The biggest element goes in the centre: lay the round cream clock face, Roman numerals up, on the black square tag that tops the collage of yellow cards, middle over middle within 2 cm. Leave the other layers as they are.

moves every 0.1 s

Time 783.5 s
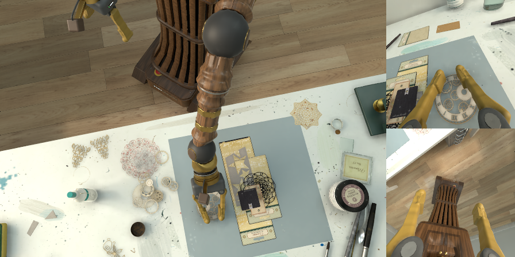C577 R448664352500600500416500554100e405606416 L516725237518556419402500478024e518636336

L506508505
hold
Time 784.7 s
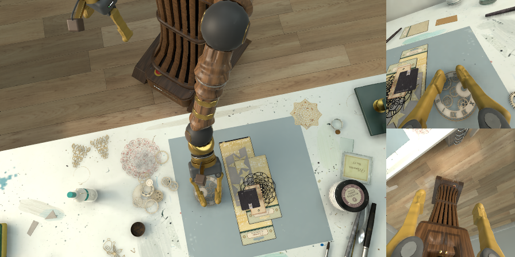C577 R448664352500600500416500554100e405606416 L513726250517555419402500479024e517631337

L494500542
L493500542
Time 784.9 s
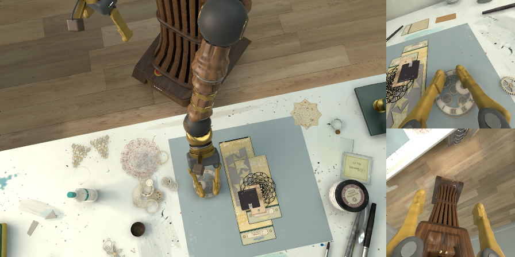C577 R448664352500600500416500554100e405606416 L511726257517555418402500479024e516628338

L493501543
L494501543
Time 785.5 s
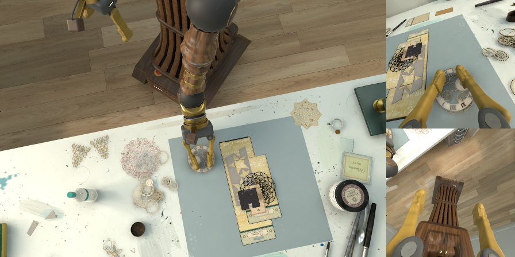C577 R448664353500600500416500554100e405606416 L507726275517555418402500479024e510622342

L493501543
L493501543
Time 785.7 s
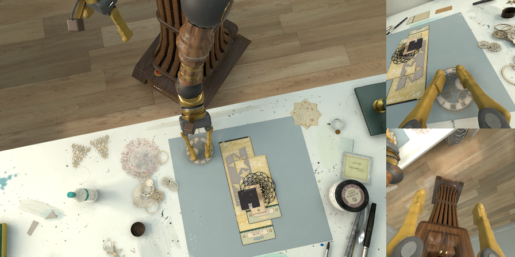C577 R448664352500600500416500554100e405606416 L506726282517555418402500479024e508621344

L493501543
L493501542
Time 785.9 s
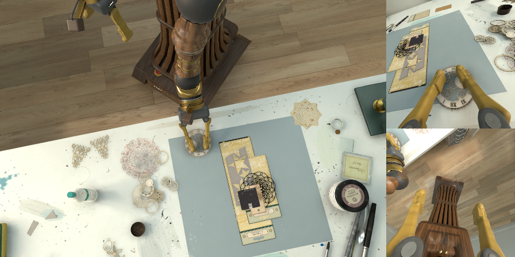C577 R448664352500600500416500554100e405606416 L504726290517555418402500479024e505620345

L493501543
L494501541e486506506
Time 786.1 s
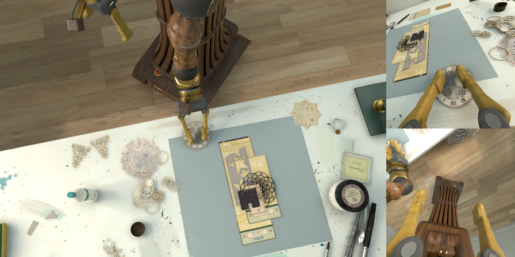C577 R448664352500600500416500554100e405606416 L503726295517555418402500479024e502620347

L495501535
L497501526
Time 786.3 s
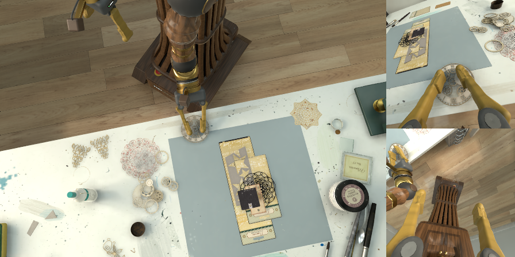C577 R448664353500600500416500554100e405606416 L502726301517555418402500479024e501619348

L498501516
L499501509
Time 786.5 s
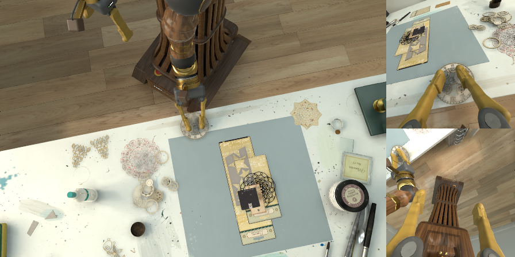C577 R448664352500600500416500554100e405606416 L501726304517555418402500479024e499620349

hold
hold
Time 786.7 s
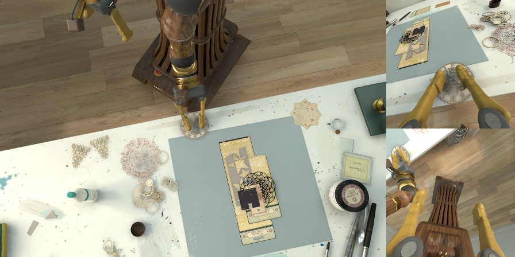C577 R448664352500600500416500554100e405606416 L501726305517555418402500479024e499620349

hold
L500501511
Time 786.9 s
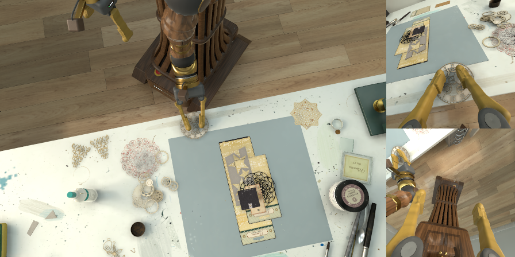C577 R448664352500600500416500554100e405606416 L501726305517555418402500479024e499620349

L498501519
L498502520
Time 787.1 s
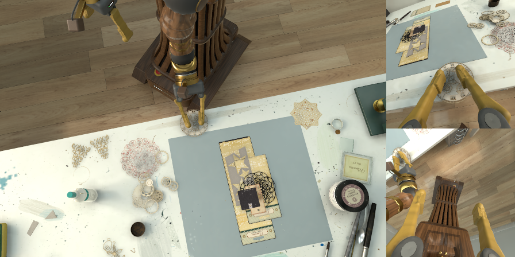C577 R448664352500600500416500554100e405606416 L501726308517555418402500479024e498620350

L498502516
L498502514
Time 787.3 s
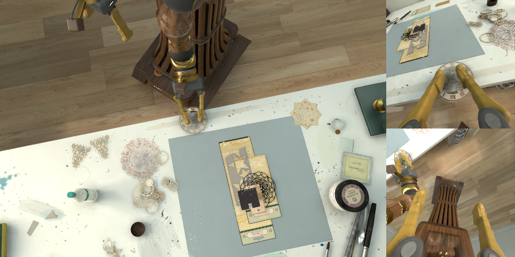C577 R448664353500600500416500554100e405606416 L500726309517555418402500479024e497620351

L498502515
L499502513
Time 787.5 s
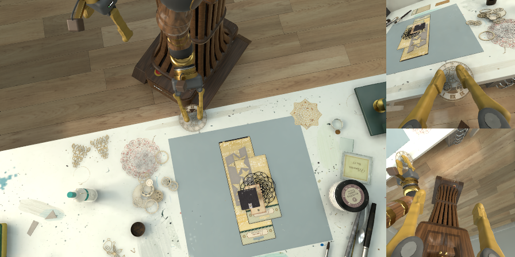C577 R448664353500600500416500554100e405606416 L500726312518555418402500479024e496620352

hold
hold
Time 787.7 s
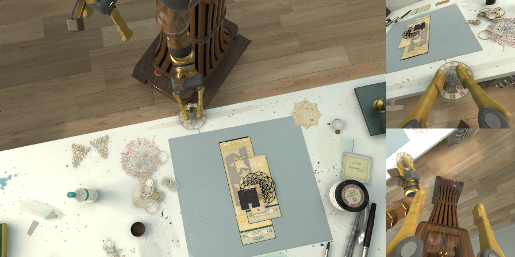C577 R448664353500600500416500554100e405606416 L499726313517555418402500479024e495620352

hold
hold
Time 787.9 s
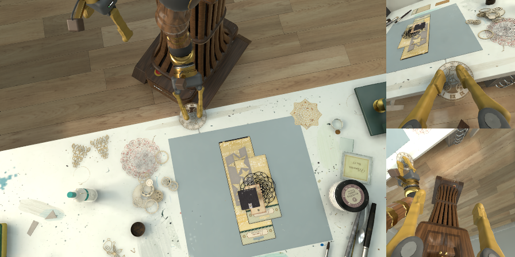C577 R448664352500600500416500554100e405606416 L499726313517555418402500479024e495620352

L501497503500499503500
L501492504498497506500
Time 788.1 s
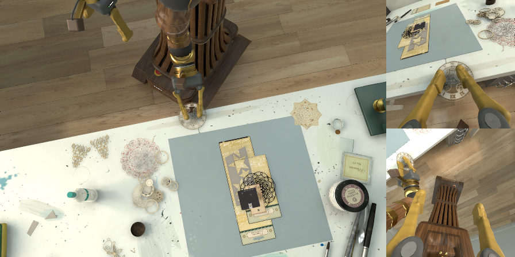C577 R448664352500600500416500554100e405606416 L499726313517555418402499479024e495620352

L500487508495492515500
L498485512490487525500
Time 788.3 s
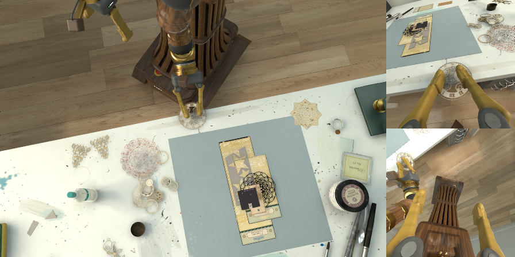C577 R448664352500600500416500554100e405606416 L499724314516554418404489474024e496619352

L497486518486482536500e512510487
L497488522484478543500
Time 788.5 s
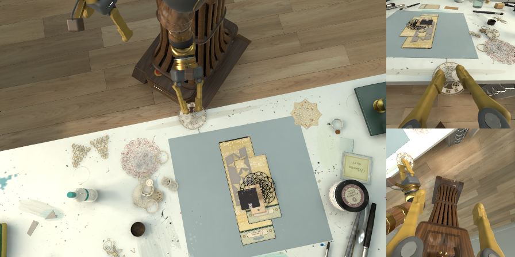C577 R448664352500600500416500554100e405606416 L499722317514551415412468466024e497619351

L497493525482476547500
L496499527481475549500
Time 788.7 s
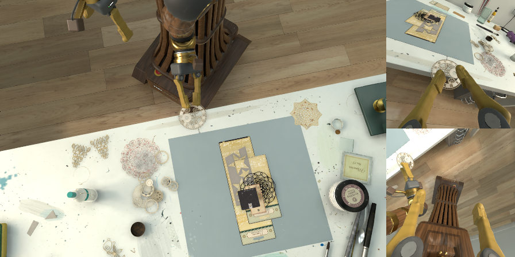C577 R448664352500600500416500554100e405606416 L498721320513547413424449461024e499623348

L496507528481475550500
L496514526481475549500e483546504
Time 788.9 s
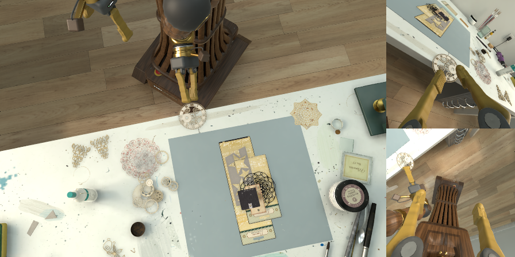C577 R448664352500600500416500554100e405606416 L497722325514540409454421458024e499629347

L498519519482476546500e479542510
L498521511484479541500e480538512
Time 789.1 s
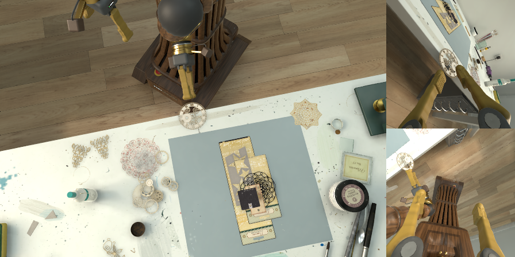C577 R448664352500600500416500554100e405606416 L496725328517534408482409463024e495637348

L501518500488485530500e487525509
L504514489493491519500e496514502
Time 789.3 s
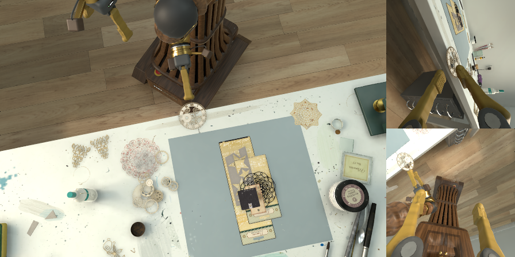C577 R448664352500600500416500554100e405605416 L496728328519532407498406467024e492642350

L505507482497495510500e503504498
L506502478499498504500
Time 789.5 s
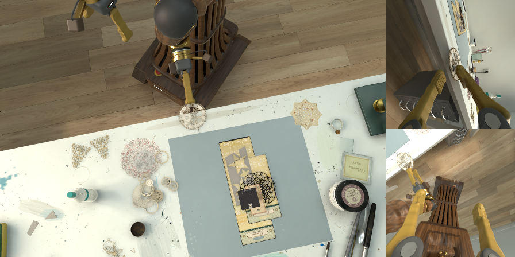C577 R448664352500600500416500554100e405606416 L497730326520531407505405470024e492643350

L505496482
L504492488
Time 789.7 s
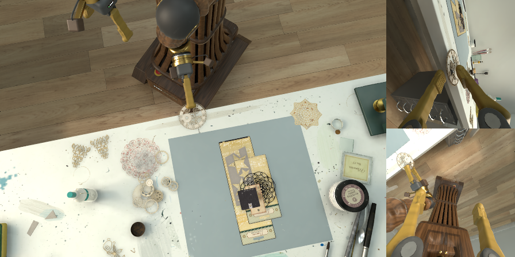C577 R448664352500600500416500554100e405606416 L498729321520530407507405470024e493642349

L502485495
L501481499
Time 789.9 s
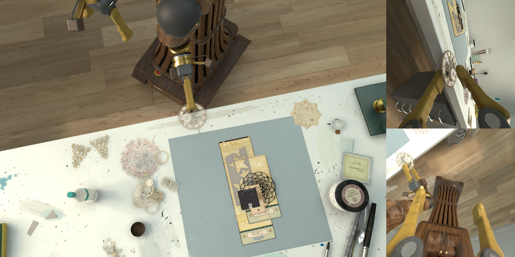C577 R448664352500600500416500554100e405606416 L498727320520531407507405470024e494640349

L501485501
L502491501
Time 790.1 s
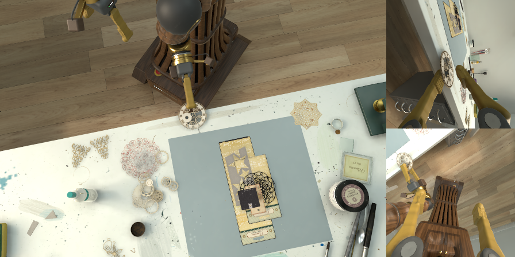C577 R448664352500600500416500554100e405606416 L498724320520531407507405470024e494636349

L502496501
hold
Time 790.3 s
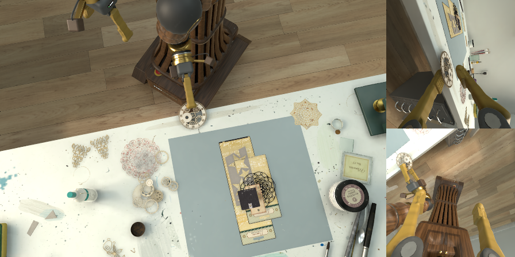C577 R448664352500600500416500554100e405606416 L498724320520531407507405470024e494636349

hold
hold
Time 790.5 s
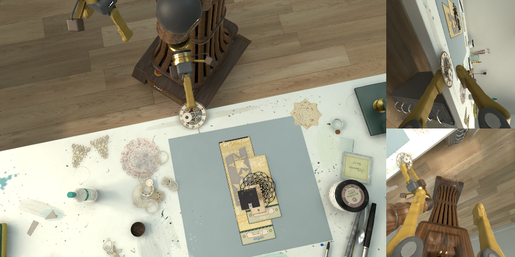C577 R448664352500600500416500554100e405606416 L498724320520531407507405470024e494636349

hold
hold
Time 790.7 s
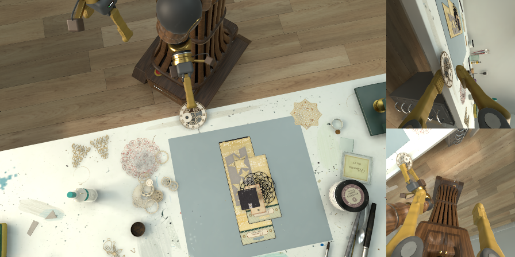C577 R448664352500600500416500554100e405606416 L498724320520531407507405470024e494636349

L501499502
L502499503
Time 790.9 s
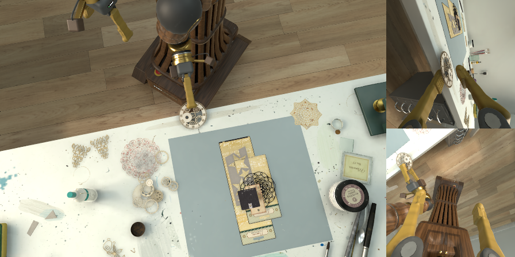C577 R448664352500600500416500554100e405606416 L498724320520531407507405470024e494636349

hold
hold
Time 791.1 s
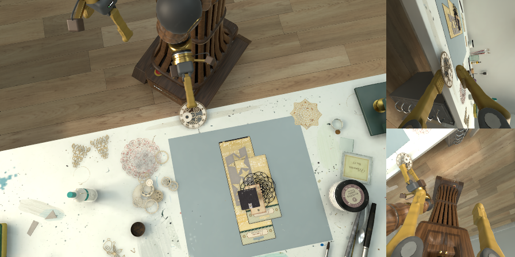C577 R448664352500600500416500554100e405606416 L499724320520531407507405470024e494636349

hold
L501500501500500500476
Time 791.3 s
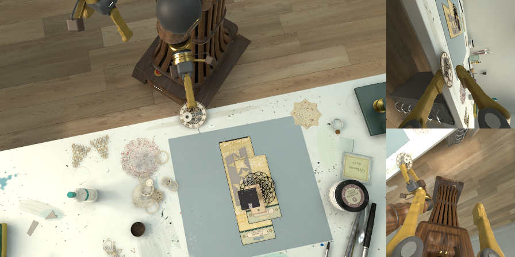C577 R448664352500600500416500554100e405606416 L499724320520531407507405470024e494636349

hold
hold
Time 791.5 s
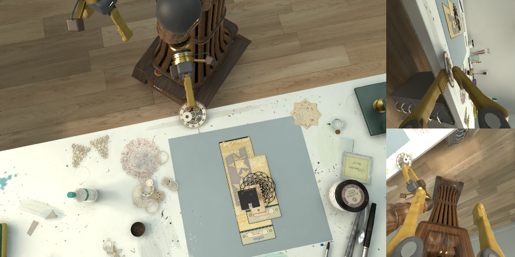C577 R448664352500600500416500554100e405606416 L499724320520531407507405470001e494636349

hold
hold
hold
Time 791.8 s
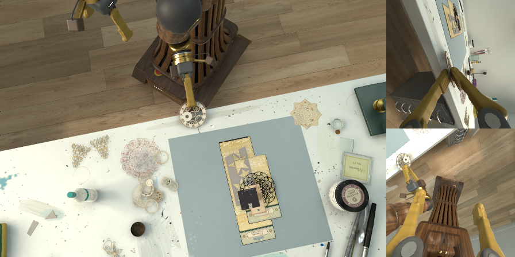C577 R448664352500600500416500554100e405606416 L499724320520531407507405470000e494636349

L501498501
L501493501
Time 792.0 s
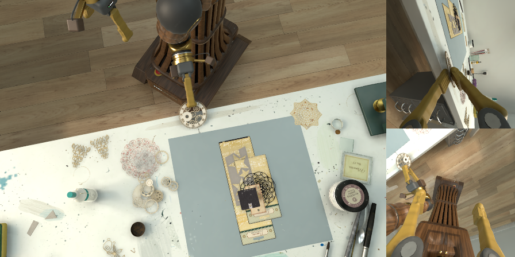C577 R448664352500600500416500554100e405606416 L499724320520531407507405470000e494636349

L502488499
L506483495501500500500
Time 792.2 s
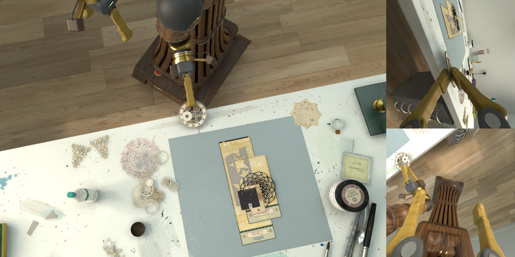C577 R448664352500600500416500554100e405606416 L499722320519531407507405470000e495634349

L510480489e515477492
L514481482502499501500e520477490
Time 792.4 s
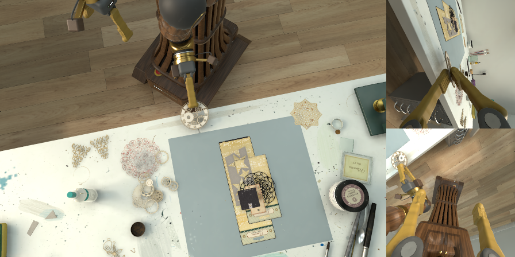C577 R448664352500600500416500554100e405606416 L500719319519531407506405469000e496630348

L516485478502499501500e522479489
L513491483e519487490
